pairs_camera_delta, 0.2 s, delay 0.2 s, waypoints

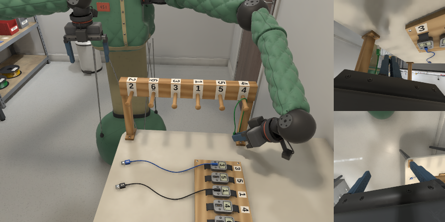R -270 -184 892, 0 80 60, 100 -2 3, 110. L 229 84 824, -47 22 85, -78 35 -52, 6. Camera 1419, -1 -80 -60

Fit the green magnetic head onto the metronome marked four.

R: position x=+0 y=+0 z=+0 | L: position x=-3 y=-3 z=-41 rotation rx=-2.4 ry=+0.7 rz=-4.3 grip=-1
